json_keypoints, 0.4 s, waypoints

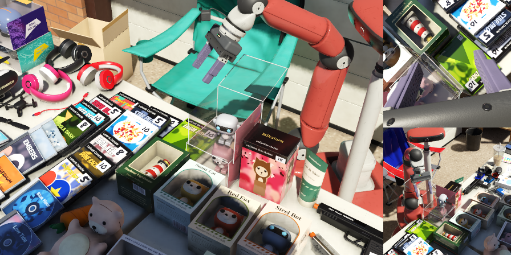R 431 89 1024, 59 11 -80, 17 -99 -1, 69. Camera 648 1192 1756, -13 -76 -64, -99 17 0
{"arm": {"points": [360.8, 75.7, 1119.7, 423.9, 132.3, 1023.8, 439.1, 44.7, 1023.3]}}

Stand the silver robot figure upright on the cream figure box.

{"arm": {"points": [333.8, 180.7, 1097.1, 417.5, 202.3, 1002.8, 393.5, 116.6, 1003.8]}}
